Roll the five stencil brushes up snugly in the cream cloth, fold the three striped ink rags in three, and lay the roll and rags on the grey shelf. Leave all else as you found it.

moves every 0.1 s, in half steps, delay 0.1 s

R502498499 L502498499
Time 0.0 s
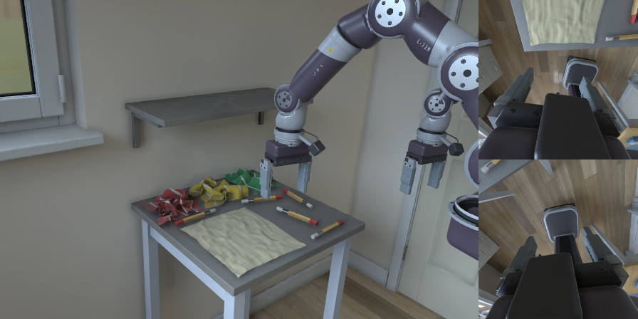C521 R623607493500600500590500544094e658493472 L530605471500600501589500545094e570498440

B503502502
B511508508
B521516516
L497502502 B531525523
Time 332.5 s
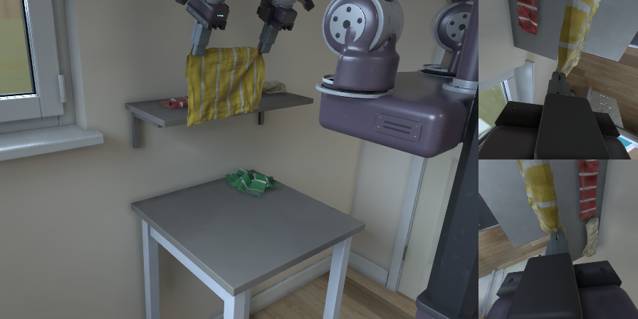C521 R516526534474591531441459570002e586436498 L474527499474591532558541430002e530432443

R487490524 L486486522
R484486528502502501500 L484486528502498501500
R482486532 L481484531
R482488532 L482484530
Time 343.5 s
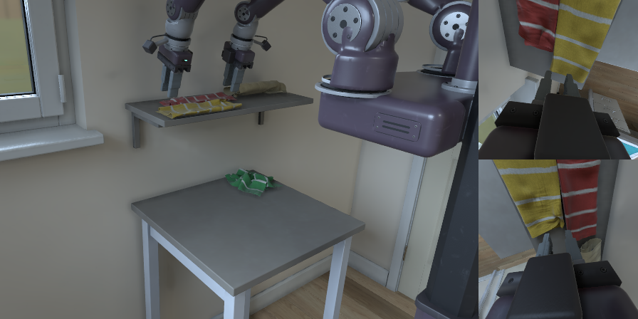C521 R495557563481596523439471574028e560468520 L453557528481595523561530426028e505462472

hold
L501500498
hold
hold
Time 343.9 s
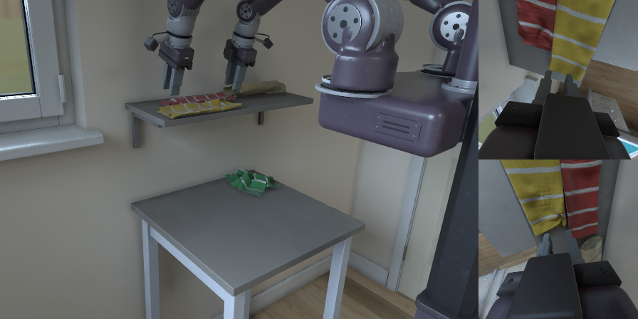C521 R496557562482596522439471574028e560468520 L453557527481596523561530426028e505462472

L504496498
R507496498 L506494500
hold
hold
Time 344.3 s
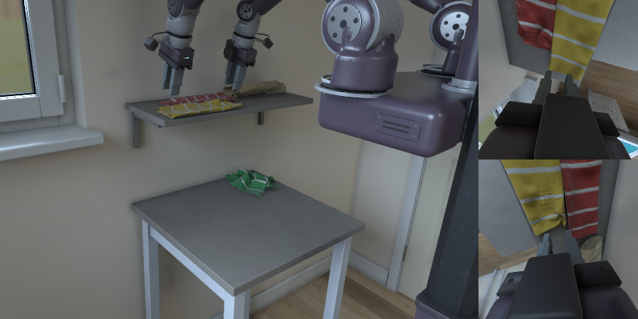C521 R496556562482596522439471574028e560468520 L454556527481596523561530426028e505462472

hold
hold
R515498495500502503500 L517496493503498500500
R531498492500504506500 L532496488504496501500
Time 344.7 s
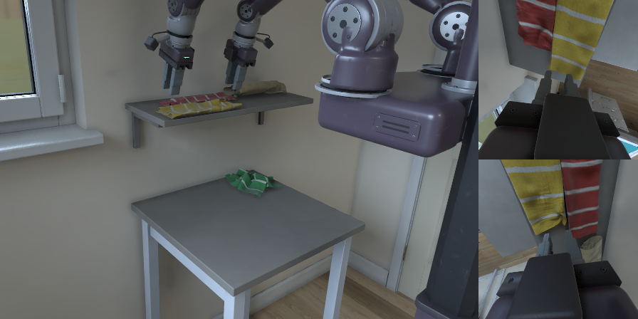C521 R497557562481596522440471574028e561467519 L454556527481595523561530427028e506461471

R553494488502510510500 L553496482509492502500
R570494484504514511500 L568496480513490501503
R580496484504518514500 L579498479514488499500
R579498489501520514500 L580498482515488497500
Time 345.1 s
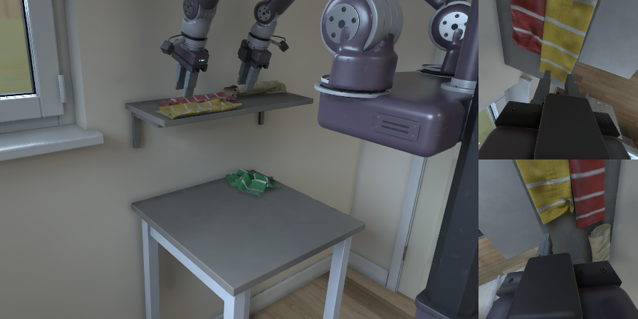C521 R510556559476593527449464579028e569457517 L467556523479593529566536434031e513454468

R573498495498520514500 L574498490514488496500
R567500500498522514503 L568500498514486493500
R563506507498524514500 L564506505514486491500
R562512508497526516500 L564512508512486489500
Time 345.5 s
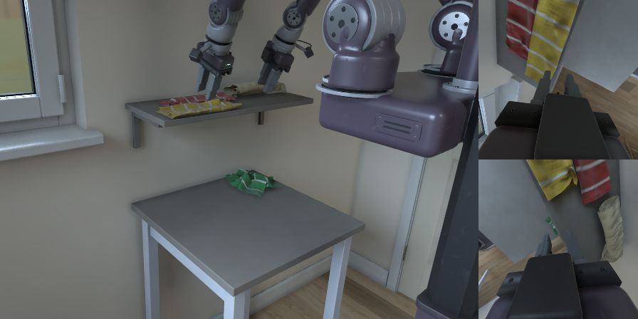C521 R522556559470591530464461585031e576452516 L480556522478591536572540444031e518450466

R560520510496530517500 L565520511513486488500
R559526511496532517500 L565526514513484488500
R559532511494532516500 L562530517515484486500
R555536513493532518500 L560534520515484486503
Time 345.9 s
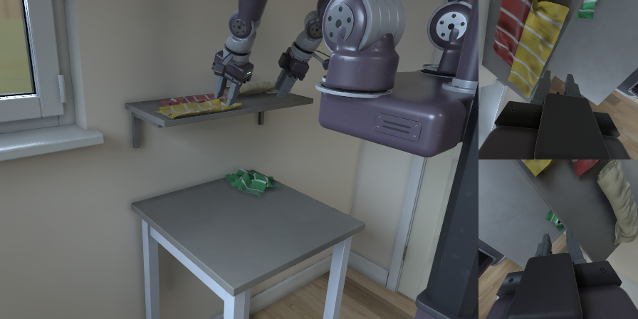C521 R534561562466588534488460591031e586455515 L493561525481589542581538456031e525454464

R554540517491532516500 L557538523515484486500
R550540522491532516500 L554538526513484485500
R547538525491532516500 L550536530514484483500
R545536528490532518500 L548534536514482483500
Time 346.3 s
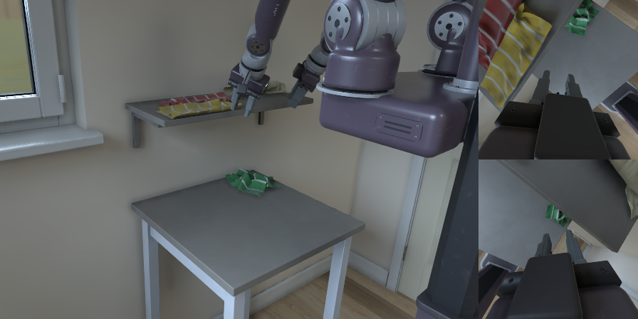C521 R546570567463585537517468593031e595465515 L505570531485586549590532471034e533467461

R543532532488532516500 L548530539513482485500
R541532535490530515500 L547530541512482484500
R538530538490530515500 L544530544510482482500
R538530538488530516500 L543530545510482479500
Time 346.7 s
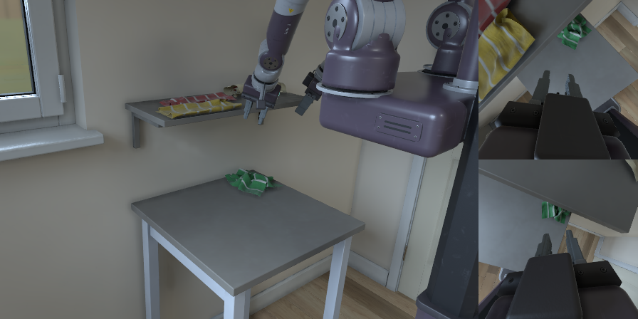C521 R554577575461584538541479589031e597470523 L515577539488584554596523486034e537477464

R538530541487530515500 L542530550510484479500
R536530541487528515500 L540530551508484478500
R530528542488528514500 L538526551507484480500
R526526541490526512500 L532524546507486480500
